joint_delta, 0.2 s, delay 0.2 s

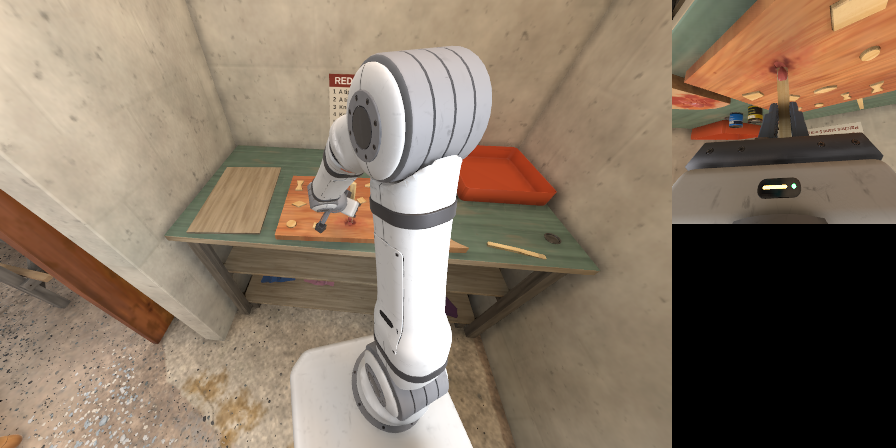R joints -12 14 130 -80 35 124, 545 -28 106, 50 -47 -72, 70 72 2, 16. Torso joints 415. Base. Camera 2 134 626, 67 -14 -73, -21 -98 0

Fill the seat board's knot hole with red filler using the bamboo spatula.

R492514484520511485492 B500500500
